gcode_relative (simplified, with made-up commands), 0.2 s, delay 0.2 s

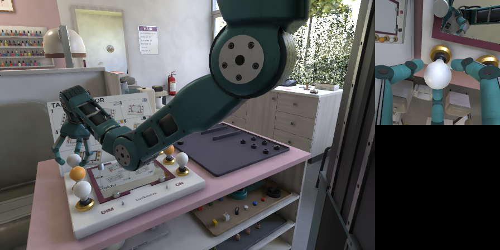R 665 -159 93, 21 14 -97, -53 85 1, 52, tips 0 -34 152, 29 17 152, -30 17 152. Base. Camera 64 347 427, 32 -90 -30, -95 -32 -2

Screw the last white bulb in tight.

G91 G1 X0.8 Y-0.9 Z-0.3 A-0.3 B-0.2 C8.0 S52.0
